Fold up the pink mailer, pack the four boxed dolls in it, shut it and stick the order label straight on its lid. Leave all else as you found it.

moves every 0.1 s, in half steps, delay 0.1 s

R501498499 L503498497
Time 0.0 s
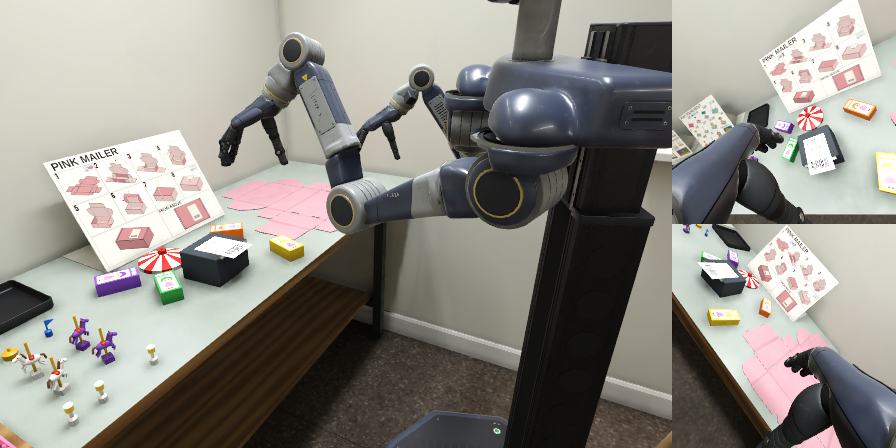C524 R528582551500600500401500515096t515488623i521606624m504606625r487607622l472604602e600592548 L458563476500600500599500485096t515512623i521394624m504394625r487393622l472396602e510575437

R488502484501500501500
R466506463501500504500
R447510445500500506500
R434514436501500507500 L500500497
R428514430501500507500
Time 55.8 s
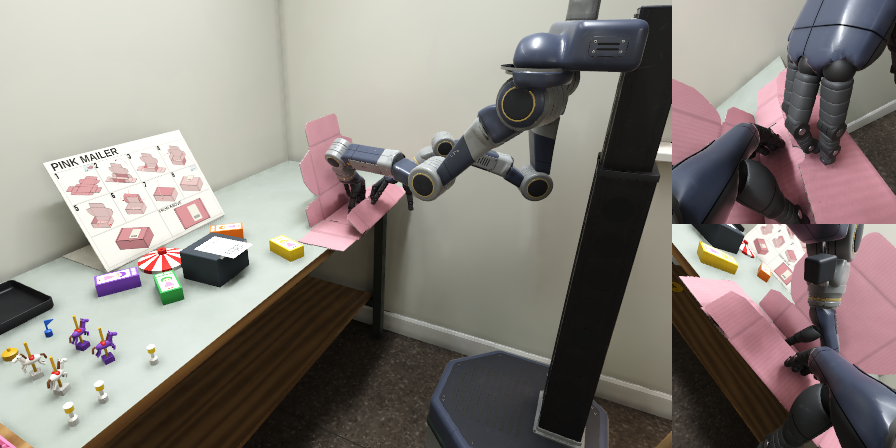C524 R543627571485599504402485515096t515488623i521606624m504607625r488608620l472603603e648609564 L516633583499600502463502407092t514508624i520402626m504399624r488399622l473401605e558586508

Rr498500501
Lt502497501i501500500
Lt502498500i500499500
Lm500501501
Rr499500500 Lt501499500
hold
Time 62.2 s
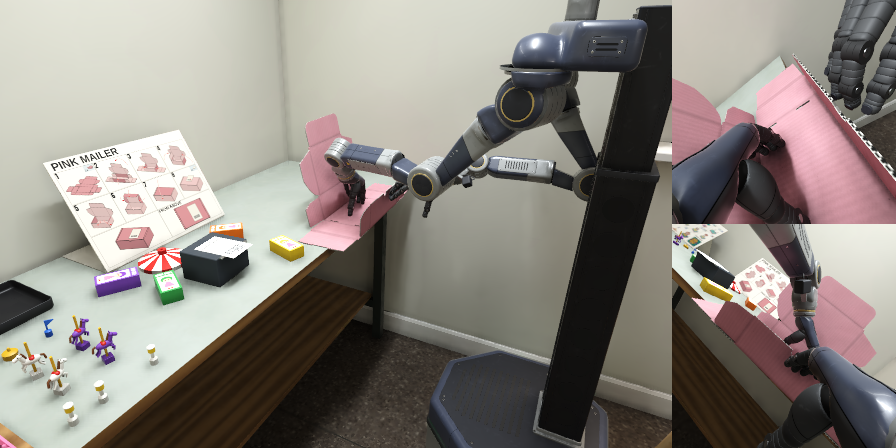C524 R558628569453588507413452513096t515488623i521606624m504607626r487608622l472603603e672599531 L516633584499600502463502407093t514509624i521402626m504399624r488399622l473401605e558586508

R550522579499514493500
R549520580499514490500
R546520580498514489500e486504497
R539522581498512491500e477510502
R525522575500508494500
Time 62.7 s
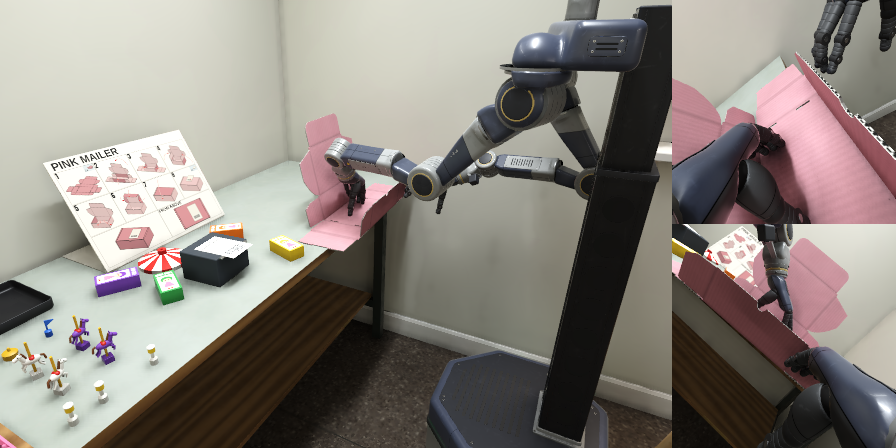C524 R572634591459591511413458525096t515488623i521606624m504607626r487607622l472603603e675598531 L516633584499600502463502407093t514509624i521402626m504399624r488399622l473401605e558586508

R507520564500504497500
R498514542
R498506518
hold
hold
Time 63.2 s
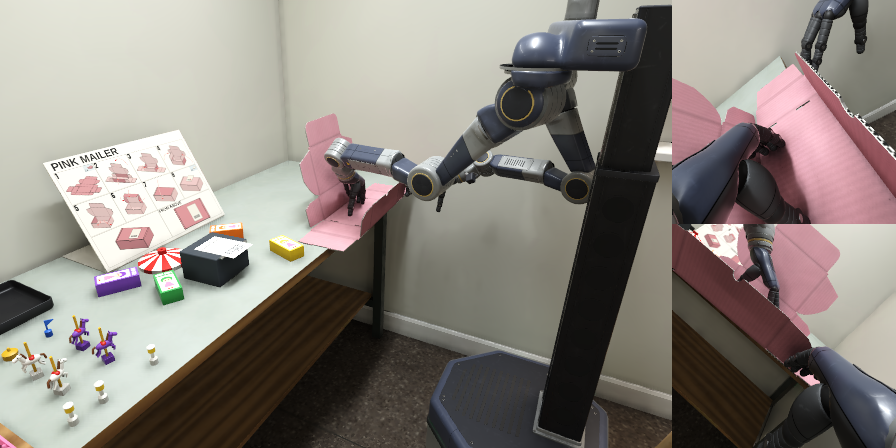C524 R574637602461591512413459527096t515488623i521606624m504607626r487607622l472603603e670602535 L516633584499600502463502407093t514509624i521402626m505399624r488399622l473401605e558586508

hold
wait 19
R485502513500498497500
R472502526499496496500
R463500528499492496500
R461498522499488496500
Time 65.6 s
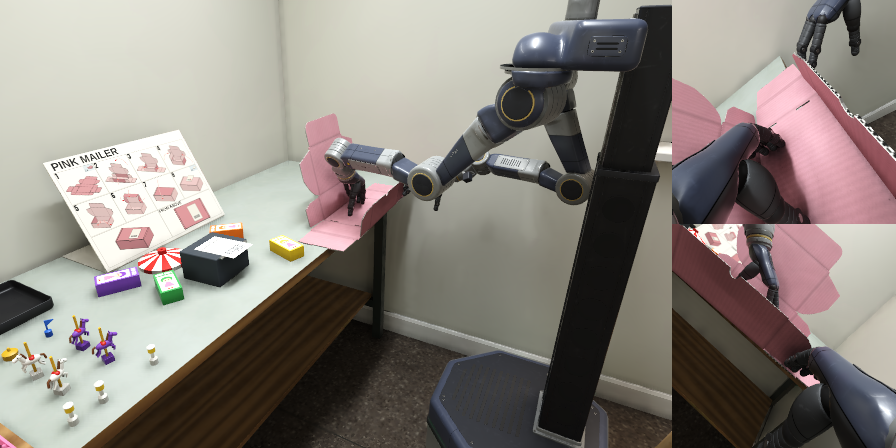C524 R572637605462592511412460526096t515488623i521606624m504606626r487607622l472603603e666604539 L516633584499600502463502407093t514509624i521402626m504399624r488399622l473401605e558586508

R460498515499488496500
R459498508499488496500
R456498499500486494500
R458500492499486493500
R461500484499492496500i500502499
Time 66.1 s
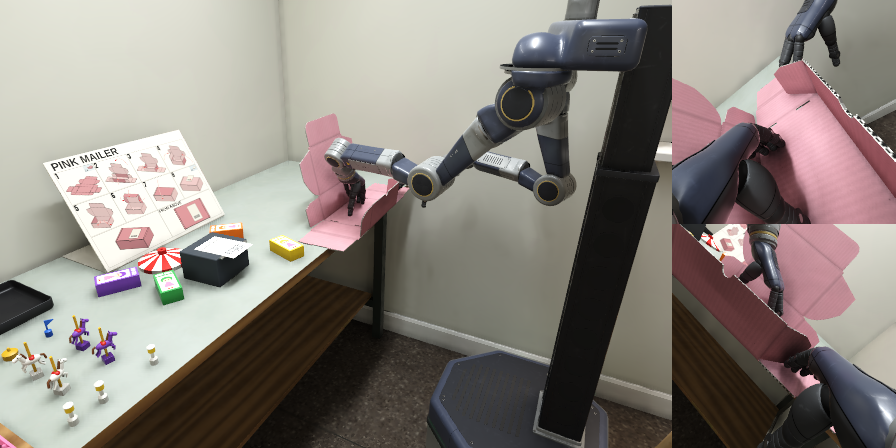C524 R561636608465593506408464515096t515488623i521605625m504606626r487607622l472603603e656608549 L516633584499600502463502407093t514509624i521402626m504399624r488399622l473401605e558586508

R468500480t500501501m500499500r500499500 L503530492
R482500492 L503514494497500500500
R497498511t500502501i501500500m500498500r500498500l499500500 L503494497500500500500
R505496523l499500500 L506466495t501499501i500498500
R507492526t500502501i501498501m500497500r500497500l500499500 L509438489497496500500
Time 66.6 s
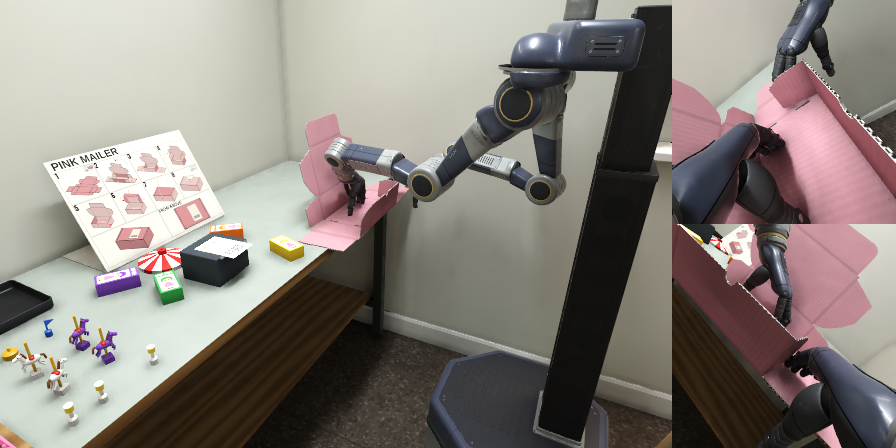C524 R555636607467594505407466512096t515490624i521605624m504605626r488605622l472602603e652609553 L516632584500600502463502407092t514508624i521401626m504400625r488399622l473401605e559587508

R509490527i500498501 L517428471496484501500e523516495
R506492530t500503501i500496501m500497500r500497500l500499500 L523434454497470500500t500501500i500498500m500498500r500498500l500497499
R500492535499498499500t500504501i500495501m499500500l500501499 L528448445499460499500i500497499m500497500
R494492535497498494500t500513503i500491501m500497500r500497500l499501500 L528462442499454499500t500503499i500497499m500496500r500496500l499496498
R486490535498500491500t501527503i499486502m500493500 L528468439499452499500
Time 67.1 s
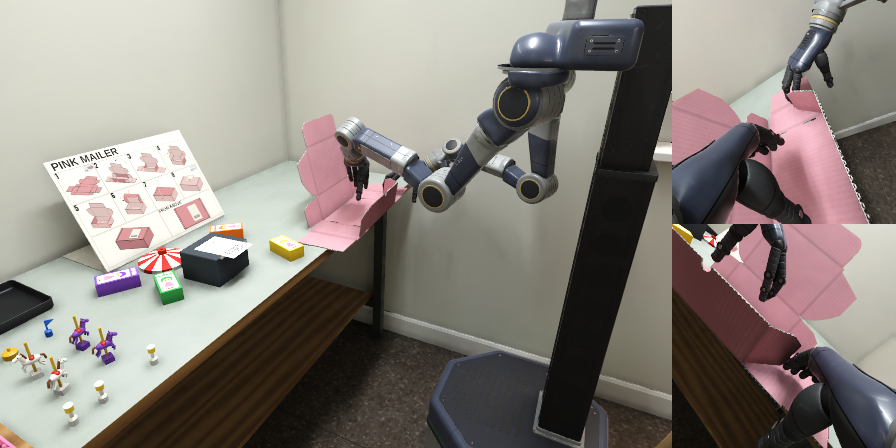C524 R556634615467594504407467512093t515493624i521599626m504602626r488602622l473597606e647609556 L520616575499600501483501402096t515509624i521398625m504398625r488397622l473399604e567594504

R482490533496500490500t500499499i500500499m500498500r500498500l499500500 L528470439499452499500t500503499i500497499m500497500r500497500
R477492532495498488500t500492498i500504499m500497500r500497500 L529474446499452499500
R475492529494498487500t500489498r500495500l500497501 L529480455499452499500
R472492526494498487500t500513501i500493501m500493500 L527494473499452499500m500499500l500499500
R472490526494498487500t500501499i500497500m500496500r500496500l500498501 L526510493500452500500
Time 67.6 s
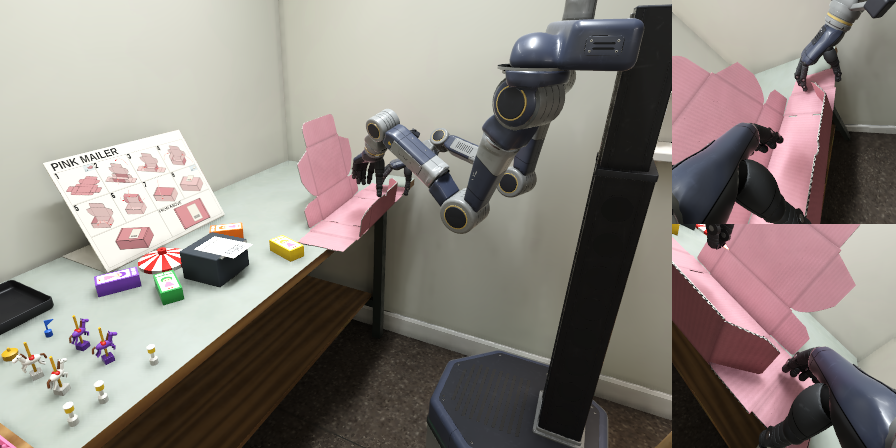C524 R550632624477597499403477512083t515498625i521596626m504596626r488597622l472597606e636608568 L528609561500600500528500404096t515512623i521394624m504394625r488393622l472396603e579603493

R472490526495498488500i500499499m500497500l500498501 L522524507500452500500
R472492526493498490500t500489498i500501499m500497500r500496500l501497502 L518540511500456500500
R472492526493498490500t500497500i500501500m500500499 L508566512500470500500
R473492524495498488500t500513501i500495501m500497500r500496500l500497501 L495586510500486500500
R476492522496498490500t500503500i500497500r500498500 L488582505
